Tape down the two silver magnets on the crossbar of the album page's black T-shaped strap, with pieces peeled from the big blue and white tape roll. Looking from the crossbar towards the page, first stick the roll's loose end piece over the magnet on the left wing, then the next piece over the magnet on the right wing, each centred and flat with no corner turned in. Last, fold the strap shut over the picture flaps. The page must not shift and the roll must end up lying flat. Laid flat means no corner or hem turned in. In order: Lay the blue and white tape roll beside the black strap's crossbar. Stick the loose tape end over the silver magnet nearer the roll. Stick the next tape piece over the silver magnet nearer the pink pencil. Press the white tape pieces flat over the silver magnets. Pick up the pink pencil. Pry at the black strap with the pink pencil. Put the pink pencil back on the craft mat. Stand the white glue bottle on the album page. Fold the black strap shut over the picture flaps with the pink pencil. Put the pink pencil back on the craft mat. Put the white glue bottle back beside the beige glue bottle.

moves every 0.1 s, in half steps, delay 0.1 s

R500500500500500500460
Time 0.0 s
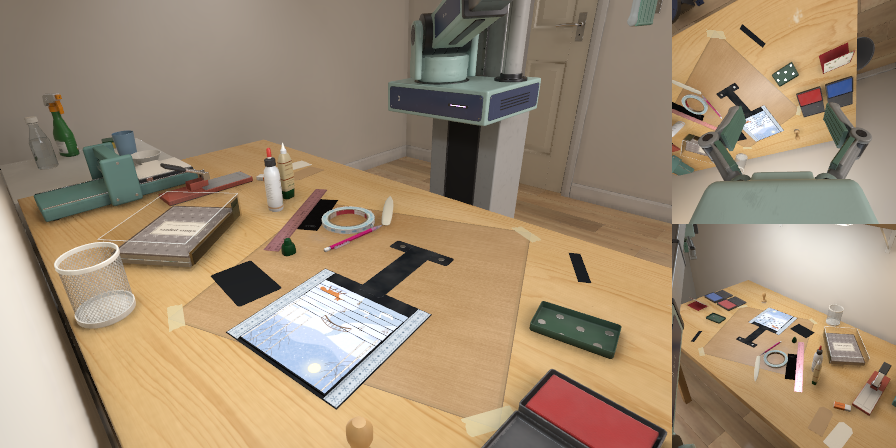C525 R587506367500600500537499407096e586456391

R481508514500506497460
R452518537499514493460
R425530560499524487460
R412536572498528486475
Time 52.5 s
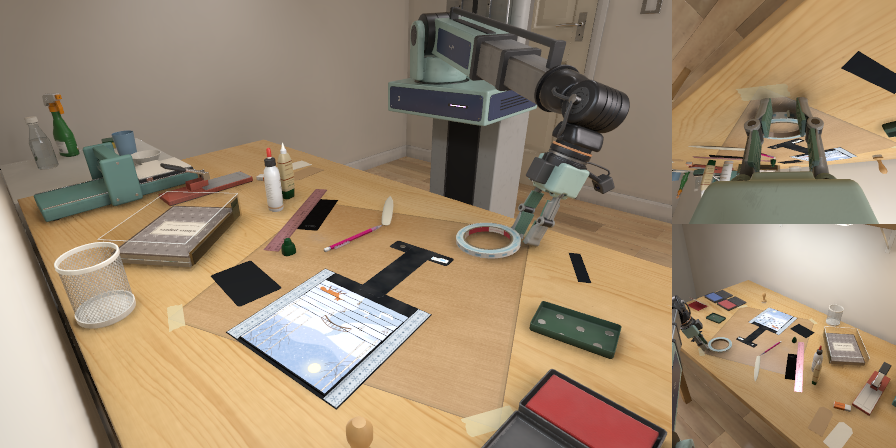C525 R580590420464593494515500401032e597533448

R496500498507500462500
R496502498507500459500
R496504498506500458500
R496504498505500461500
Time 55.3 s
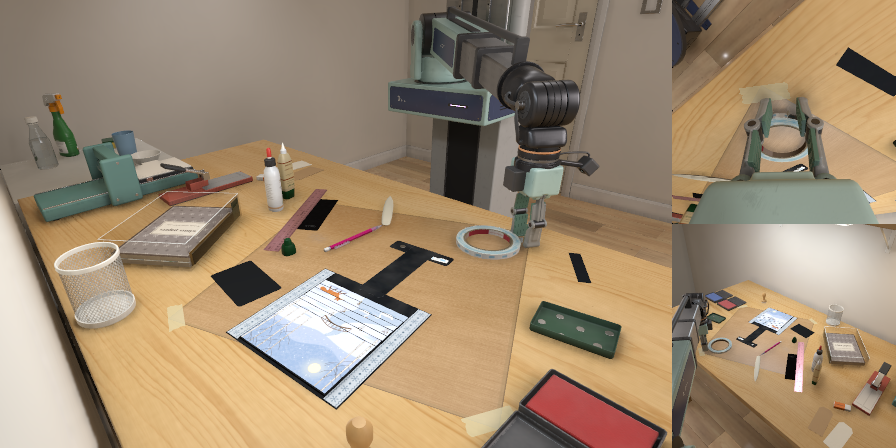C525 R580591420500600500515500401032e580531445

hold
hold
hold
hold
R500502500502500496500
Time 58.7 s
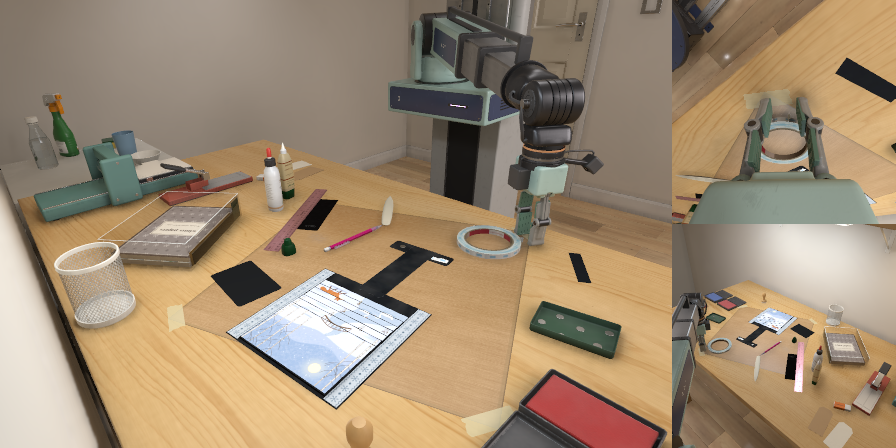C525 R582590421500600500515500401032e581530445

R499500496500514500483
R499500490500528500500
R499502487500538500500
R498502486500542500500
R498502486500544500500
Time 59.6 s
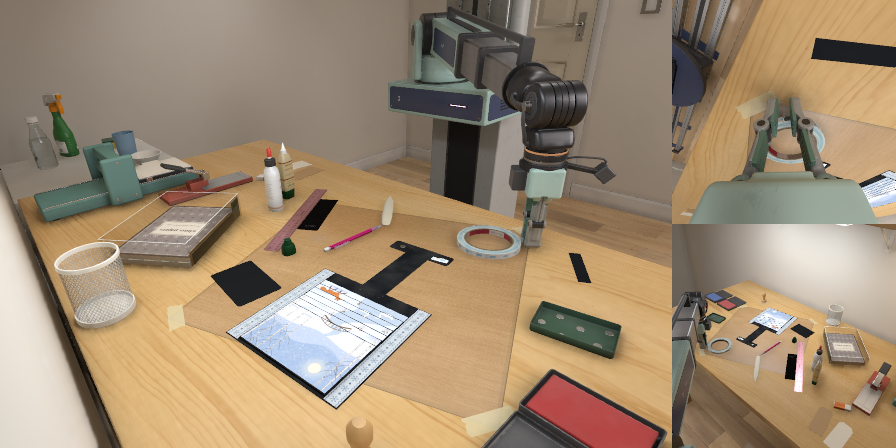C525 R581590418500600500480500402015e581531442

R500500500
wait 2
R498500501
R496500501
R493500501
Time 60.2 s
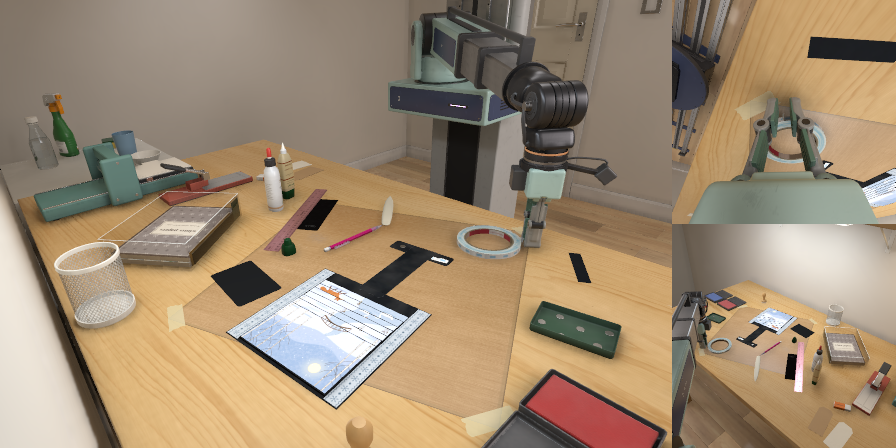C525 R581590417500600500478500402015e581531442

R491500502
hold
hold
hold
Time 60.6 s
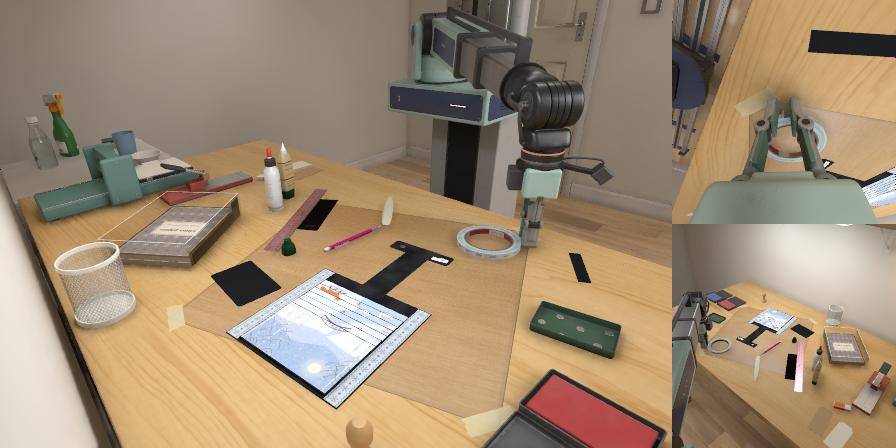C525 R580590418500600500478500402015e580531442

hold
R500500500500500500486
hold
hold
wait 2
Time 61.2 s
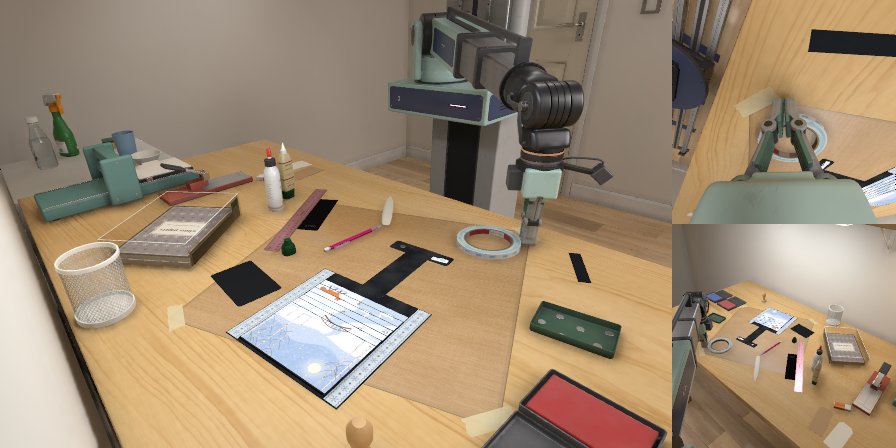C525 R580590418500600500478500402001e580531442

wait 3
R500498500498500489500
R499496498495500476500
R497496500492500467500
R497496500491500463500
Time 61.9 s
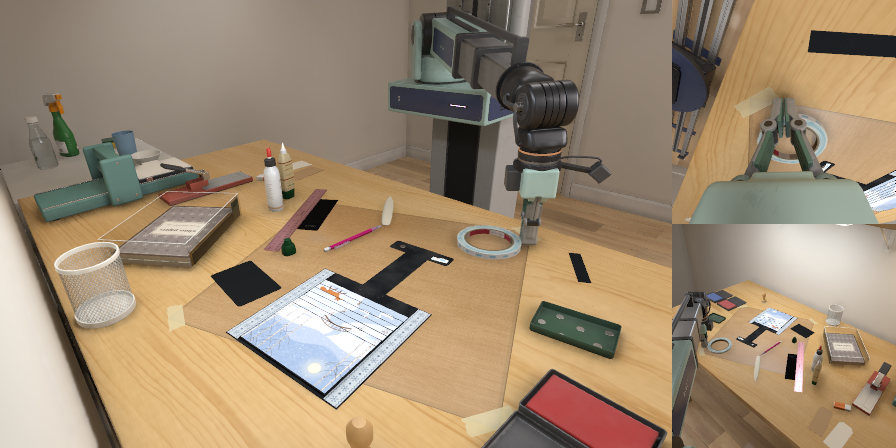C525 R580590418505600499478501402001e577530443

R496496501491500463500
R496496501491502463500
R496496501491502463500
R497498500491504463500
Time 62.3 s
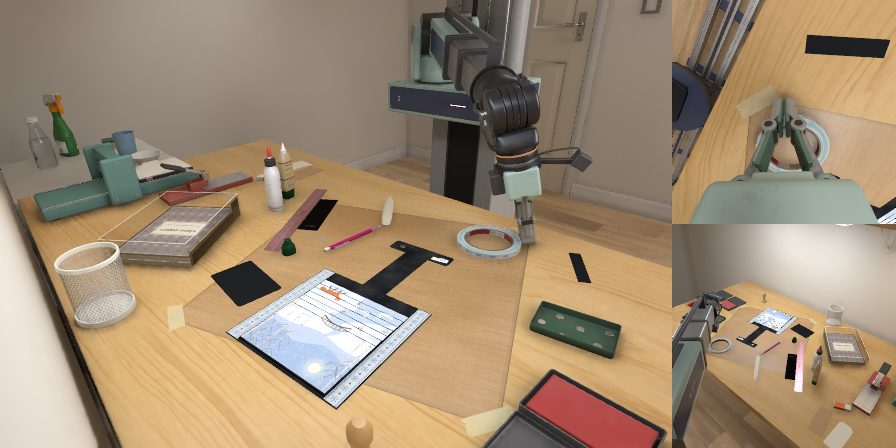C525 R579590418526596495478501402001e567532445

R497498500493504461500
R497498500493504461500
R494498500494504463500
R494498500495506461500
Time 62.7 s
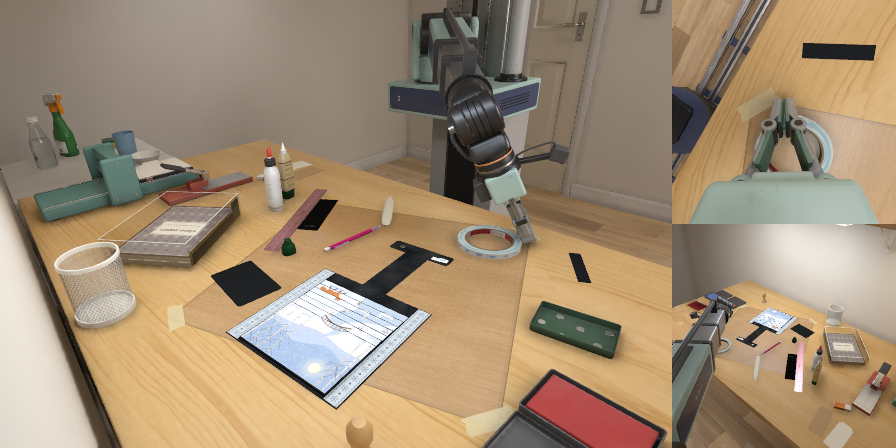C525 R579589418546588490476501403001e556535448

R494498500497506463500
R497498500498508462500
R496500498500508460500
R496500501500510460500
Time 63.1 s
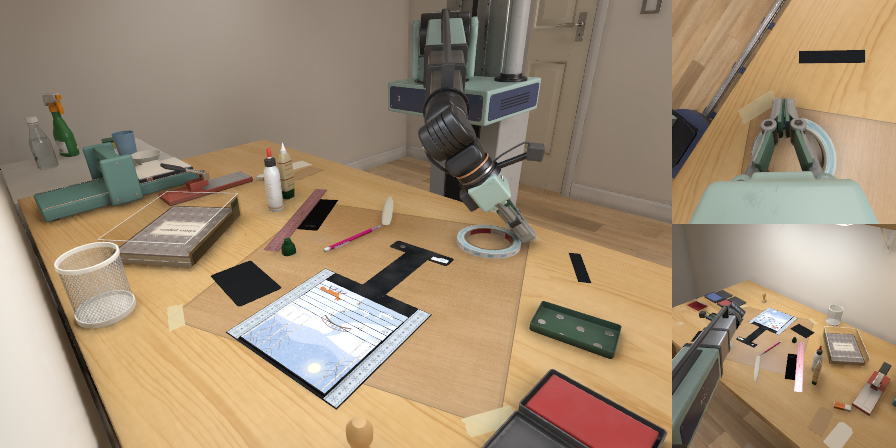C525 R578589418564576486473504404001e547541450

R494500500503510460500
R494500500504510462500
R496502498505506472500
hold
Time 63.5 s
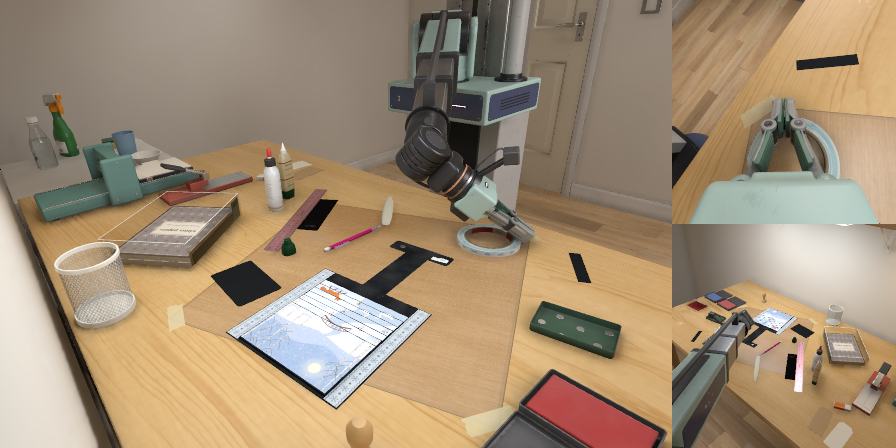C525 R577589418579559482470512405001e539549451

R500502500502502496500
hold
hold
hold
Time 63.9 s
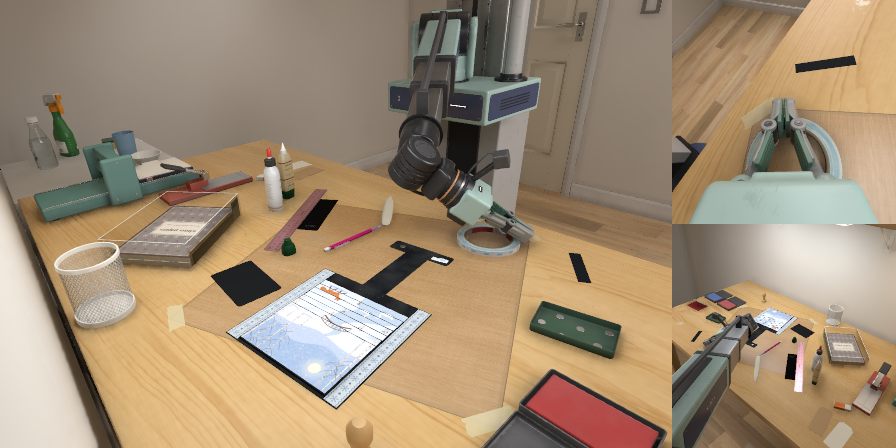C525 R577588418582554481469515406001e537551451

R500504500503500500500
R500506500506502500500
R502506499514510498500
R502506496524516497500
R502506496533520495500
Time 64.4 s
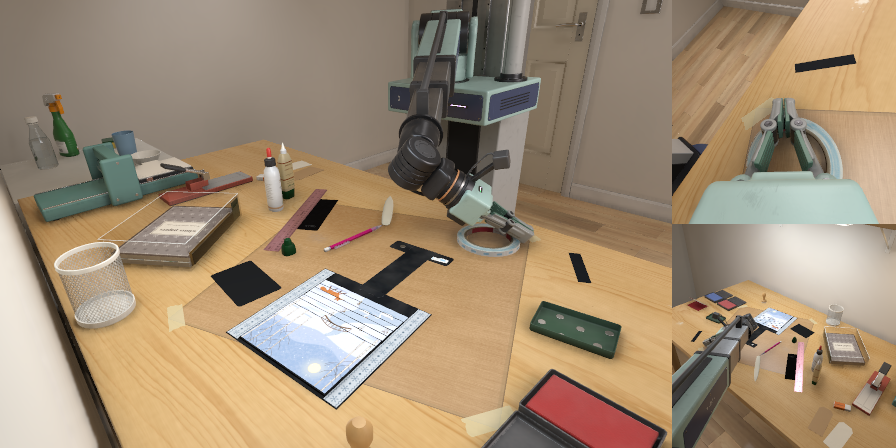C525 R577588418582554481468517407001e537551451

R500506494536522495500
R500506494537524494500
R500506494537524494500
R500508494537524494500
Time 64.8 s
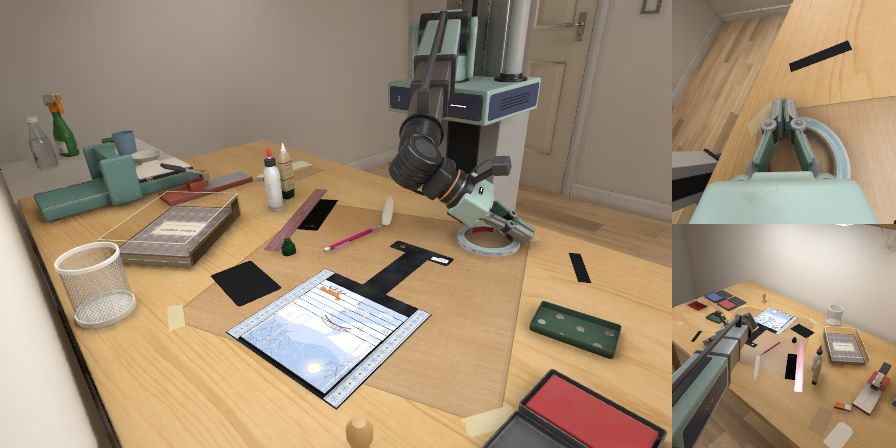C525 R577588417582554481458534416001e537551450

R500508494537524494500
R500508494539524495500
R500508494539524495500
R499508496539524495500
